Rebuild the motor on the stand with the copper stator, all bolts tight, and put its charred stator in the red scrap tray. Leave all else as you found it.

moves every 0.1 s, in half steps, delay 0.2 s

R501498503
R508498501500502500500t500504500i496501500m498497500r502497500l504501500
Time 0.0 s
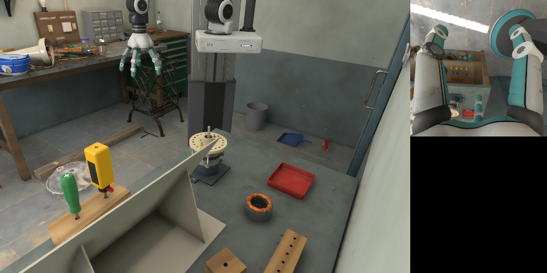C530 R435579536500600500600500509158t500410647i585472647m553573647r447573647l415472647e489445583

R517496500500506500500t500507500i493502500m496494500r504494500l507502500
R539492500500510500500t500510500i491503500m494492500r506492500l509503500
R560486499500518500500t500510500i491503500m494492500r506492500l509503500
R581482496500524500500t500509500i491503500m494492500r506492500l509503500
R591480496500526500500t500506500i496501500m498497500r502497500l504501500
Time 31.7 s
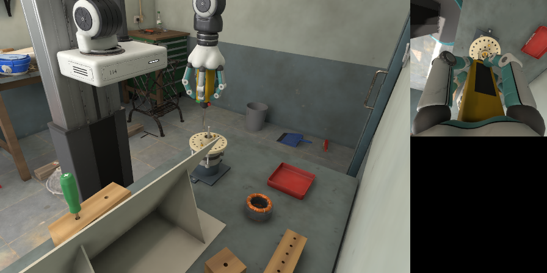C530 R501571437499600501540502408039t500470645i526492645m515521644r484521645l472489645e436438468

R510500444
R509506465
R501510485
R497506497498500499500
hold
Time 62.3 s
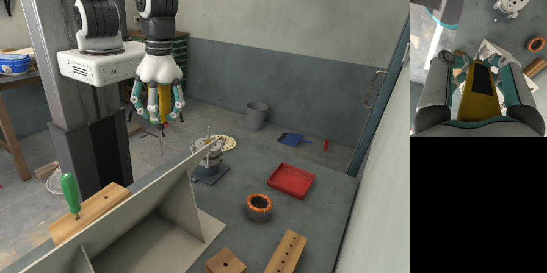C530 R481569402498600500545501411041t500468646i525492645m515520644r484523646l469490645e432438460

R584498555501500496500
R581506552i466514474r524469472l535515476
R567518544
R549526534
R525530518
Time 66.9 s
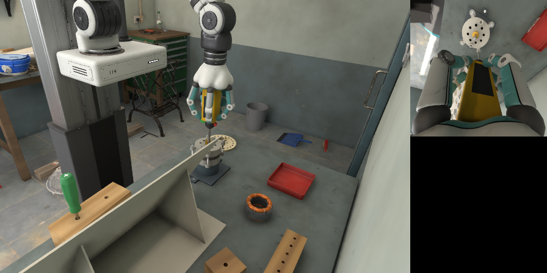C530 R509578420499600501545502411040t500468645i525492645m515520644r484523646l470489645e448444457

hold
R496510500
R496500500
R497486501
R499472504
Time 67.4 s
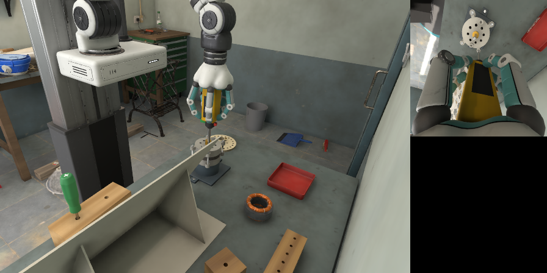C530 R508578420499600501545502411040t500468645i525492645m515520644r484523646l470489645e448444457

R507472515
R517480530
R534490551
R545496568
R542498565
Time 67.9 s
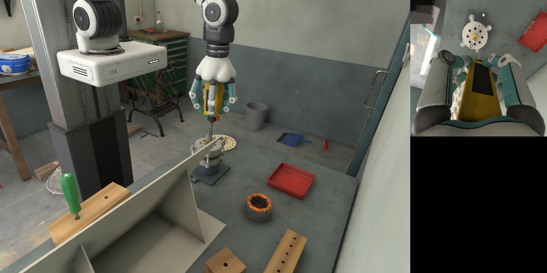C530 R512573424499600501545501411040t500468645i525492645m515520644r484523646l470489645e447442461

R531498553
R518504530
R506510513
R499508502
hold
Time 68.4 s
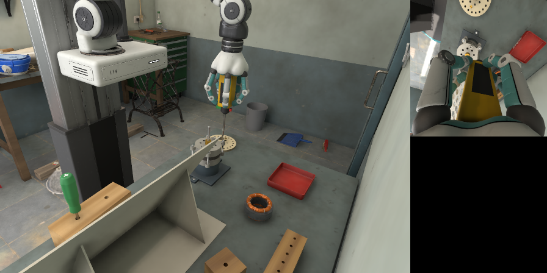C530 R521575438498600501545501411040t500468645i525492645m515520644r484523646l470489645e452444464

hold
hold
hold
R498502499
R498510499
R498512499
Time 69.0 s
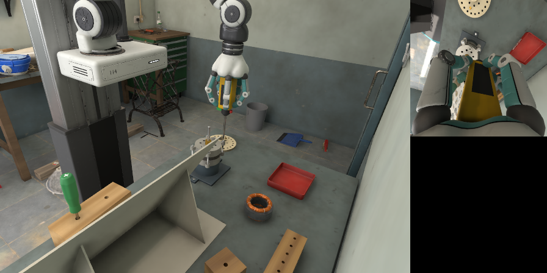C530 R521576438499600501545502411040t500468645i525492645m515520644r484523646l470489645e452444464

R498512499
R497512501
R497512501
R497514501
hold
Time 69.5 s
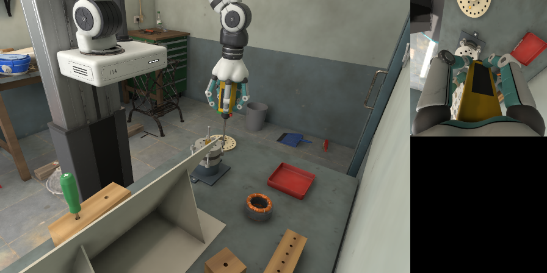C530 R521579438499600501545501411040t500468645i525492645m514520644r484523646l470489645e454445463

R496514499
hold
hold
hold
hold
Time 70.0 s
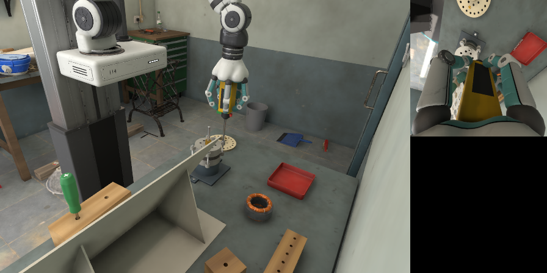C530 R521579438499600501545501411040t500468645i525492645m514520644r484522646l470489645e454445463

hold
hold
hold
hold
hold
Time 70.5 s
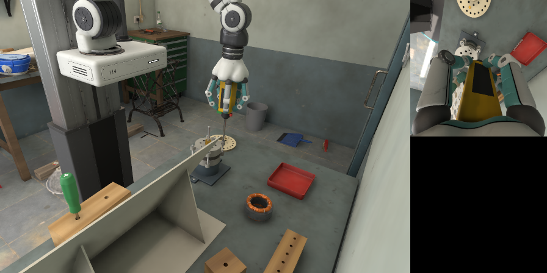C530 R521579438498600501545501411040t500468645i525492645m514520644r484522646l470489645e454445463

hold
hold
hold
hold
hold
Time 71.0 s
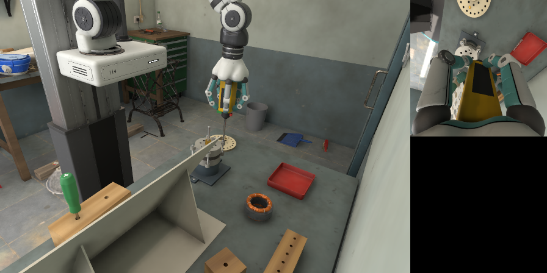C530 R521578438498600501545501411040t500468645i525492645m514520644r484522646l470489645e454445463

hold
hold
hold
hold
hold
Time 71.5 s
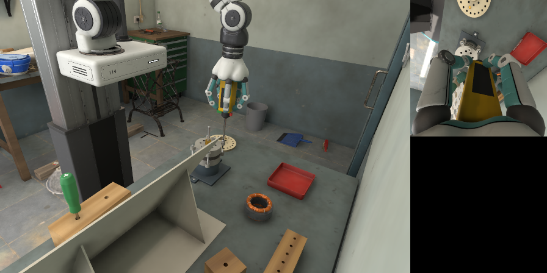C530 R521578438499600501545501411040t500468645i525492645m514520644r484522646l470489645e454445463

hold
R496510500
R496502500
R496490499
R496478500
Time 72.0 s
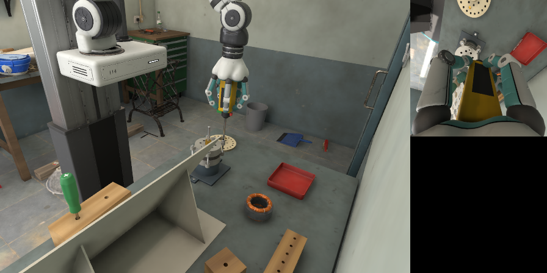C530 R521578438498600501545501411040t500468645i525492645m515520644r484522646l470489645e454445463

R490470505
R478474513
R459484523
R447494531
R447498531
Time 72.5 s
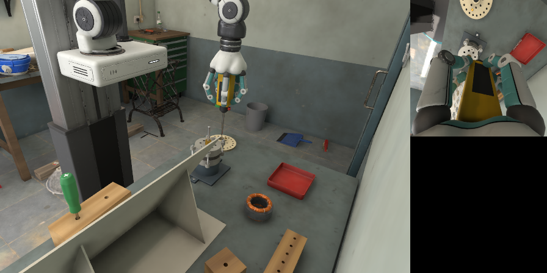C530 R517573441499600501545501411040t500468645i525492645m515520644r484523646l470489645e447442466

R456500526
R473506515
R489510507
R496506500
R496500499
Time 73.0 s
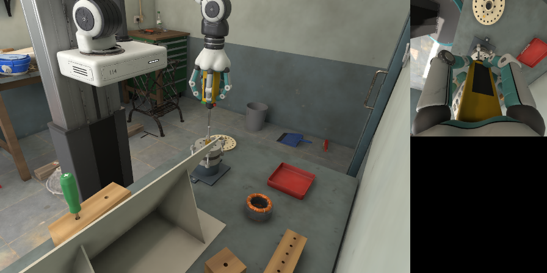C530 R509575447499600501545501411040t500468645i525492645m515520644r484523646l470489645e442439469

hold
hold
hold
R498506499
R497514501
R497514501
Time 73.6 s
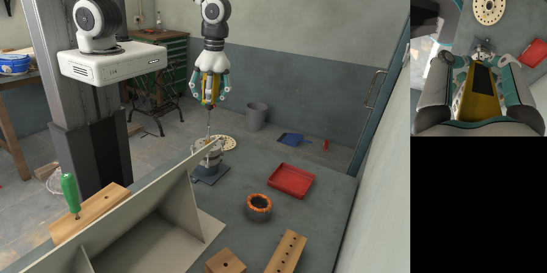C530 R508576447499600501545502411040t500468645i525492645m515520644r484523646l470489645e443440469

R496512499500500500500
R496512499
R496514500
R496516500
hold
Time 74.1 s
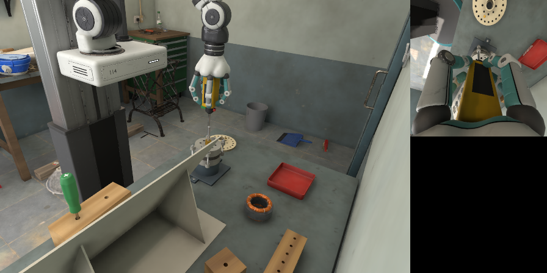C530 R509579447499600501545501411040t500468645i525492645m514520644r484522646l470489645e445440468

hold
hold
hold
hold
hold
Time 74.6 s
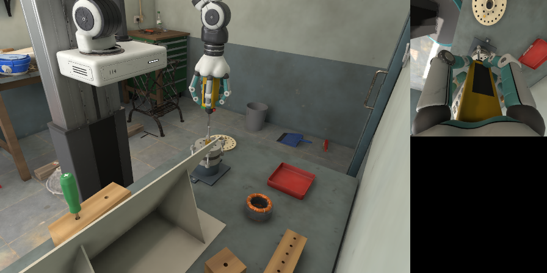C530 R509579447499600501545501411040t500468645i525492645m514520644r484522646l470489645e445440468

hold
hold
hold
hold
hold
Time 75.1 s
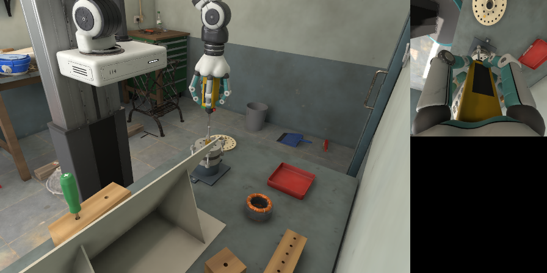C530 R509579447499600501545501411040t500468645i525492645m514520644r484522646l470489645e445440468

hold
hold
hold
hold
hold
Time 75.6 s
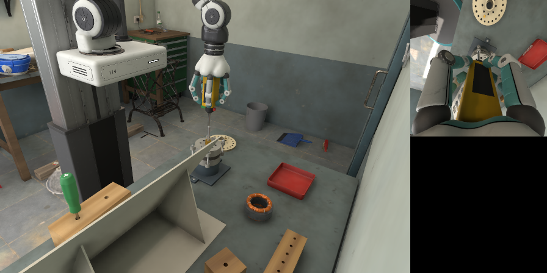C530 R509578447499600501545501411040t500468645i525492645m514520644r484522646l470489645e445440468

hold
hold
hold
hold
R496510499
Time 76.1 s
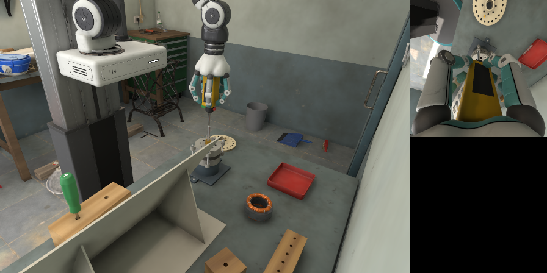C530 R509578447499600501545501411040t500468645i525493645m514520644r483522646l470488645e445440468

R496500499
R496486499
R494472498
R487472484
R473480469
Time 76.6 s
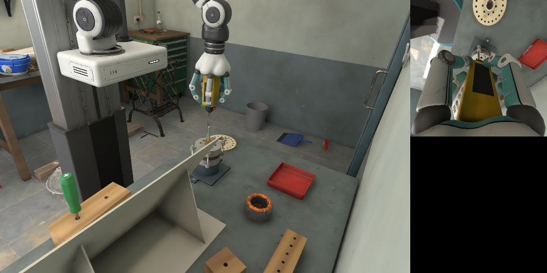C530 R509576447498600501545502411040t500468645i525493645m514520644r484522646l471488645e442440469

R460490447
R451496430
R453498433
R460498447
R475504469
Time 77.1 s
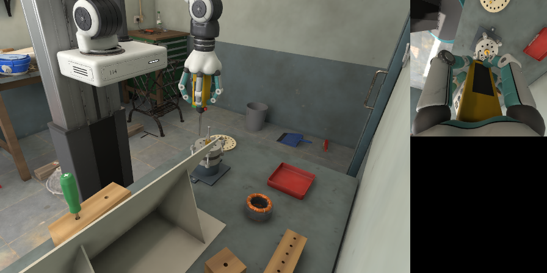C530 R499574433499600502545502411040t500468645i525493645m514520644r484522646l471489645e437438466

R488512487
R495508496
hold
hold
hold
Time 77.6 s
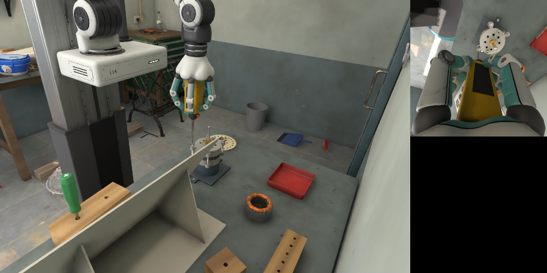C530 R496576428498600501545502411040t500468645i525493645m514520644r484522646l471489645e437439464

hold
R497506501
R497514501
R497514501
R498512499
R496512500
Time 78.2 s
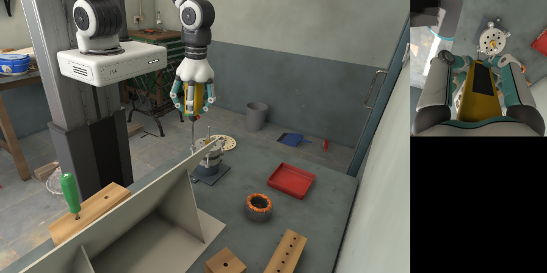C530 R496578429498600501545502411040t500468645i525493645m514520644r484522646l471489645e439439463

R496516500
hold
hold
hold
hold
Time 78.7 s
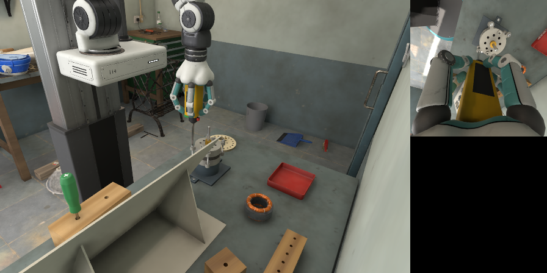C530 R496579429499600501544501410040t500468645i525493645m514520644r483522645l471488645e440440463

hold
hold
hold
hold
hold
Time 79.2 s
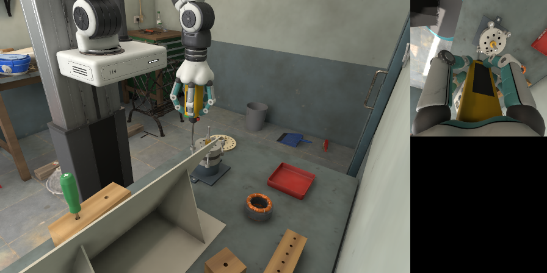C530 R496579429499600501545501411040t500468645i525493645m514520644r483522645l471488645e440440463

hold
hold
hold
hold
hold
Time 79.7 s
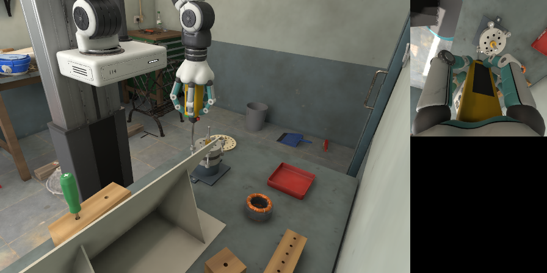C530 R496579429499600501545501411040t500468645i525493645m514520644r483522645l471488645e440440463

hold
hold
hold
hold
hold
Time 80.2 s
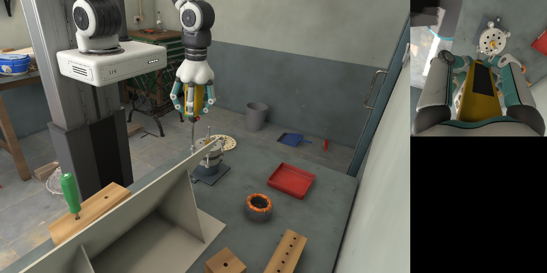C530 R496578429499600501545501411040t500468645i525493645m514520644r483522645l471488645e440439463

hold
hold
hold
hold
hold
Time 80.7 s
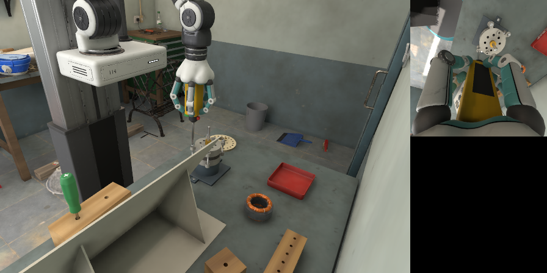C530 R496578429499600501545501411040t500468645i525493645m514520644r483522645l471488645e440439463

R496512500
R496500500
R496486500
R496468499
R488454491
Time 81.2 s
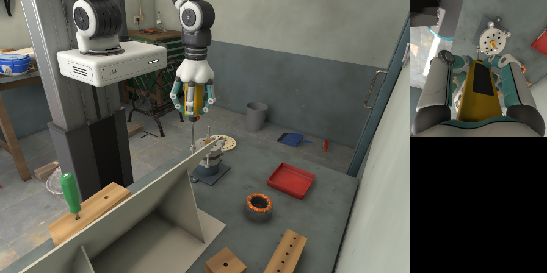C530 R496577429498600501545502411040t500468645i525493645m514520644r483522646l471488645e438439464

R477450481
R455460460
R437474440
R425488431500498500500
R424494429
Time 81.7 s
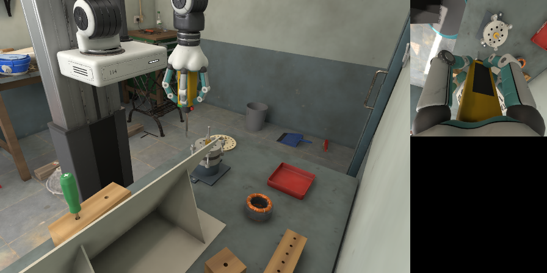C530 R488567421499600501545502411040t500468645i525493645m514520644r483522646l471488645e429437467

R422500428
R422506428
R423512426
R423514426499498502500
R423518426
